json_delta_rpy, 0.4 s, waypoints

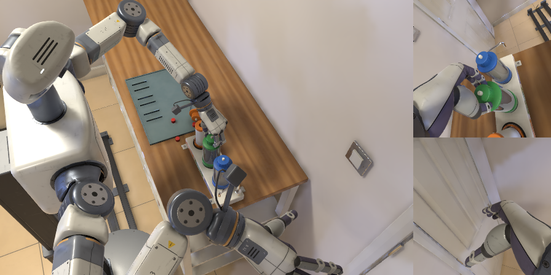R 435 -504 666, 88 0 -48, 6 -99 12, 96, tips 15 -12 123, 21 106 124, 4 106 125, -13 107 122, -28 104 102. L 500 76 189, 2 3 -100, -36 93 2, 34, tips 16 -22 124, 24 -71 125, 5 -71 125, -10 -43 56, -22 -42 51. Base. Camera 183 -637 1269, 23 54 -81, 93 -37 1

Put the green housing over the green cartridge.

{"right": {"position": {"x": -0.2, "y": -0.2, "z": 0.1}}, "left": {"position": {"x": -0.7, "y": -1.2, "z": -0.1}, "rotation": {"roll": 0.3, "pitch": 1.5, "yaw": -34.3}, "grip": 0.20, "thumb": {"thumb_x": 1.9, "thumb_y": -27.7, "thumb_z": -8.9}, "index": {"index_x": -2.2, "index_y": 13.8, "index_z": -4.0}, "middle": {"middle_x": 0.1, "middle_y": 13.7, "middle_z": -4.0}, "ring": {"ring_x": -0.3, "ring_y": 0.5, "ring_z": -0.2}, "little": {"little_x": 0.7, "little_y": 0.8, "little_z": 0.5}}}
